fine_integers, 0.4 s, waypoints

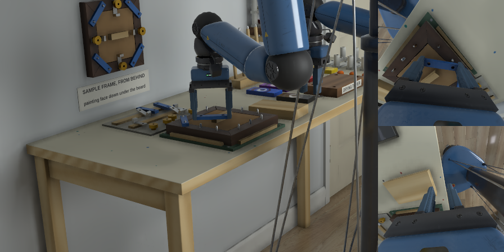R 239 -140 85, 0 0 -100, -99 -17 0, 32. L 305 176 71, 0 0 -100, 69 72 0, 78. Base. Camera -863 1221 500, 74 -61 -28, -65 -76 -6
23920,-13978,8513,24005,-20244,14,3201,30482,17564,7090,11684,29127,58,7763,0,0,0

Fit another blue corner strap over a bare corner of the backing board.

23955,-13982,8537,24006,-20246,21,3201,25471,16923,7007,9628,29899,-42,6775,-4,2,-1
